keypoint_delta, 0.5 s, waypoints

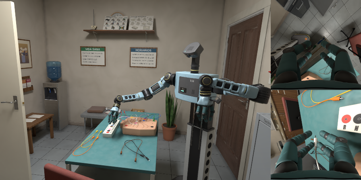R -183 544 1367, -18 69 -70, 15 72 68, 18, tips 18 -17 131, 19 17 131, -19 10 131, -19 -12 131. L 412 345 954, 6 100 -8, -81 1 -59, 23, tips 19 20 131, 19 -20 131, -19 -20 131, -19 20 131. Base. Camera 693, 0 19 98, 100 -2 0

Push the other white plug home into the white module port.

R491496546474533539521515519t500499500i500500500m500486494r500515493 L500500500i500500500m500500500r500500500 B500500500
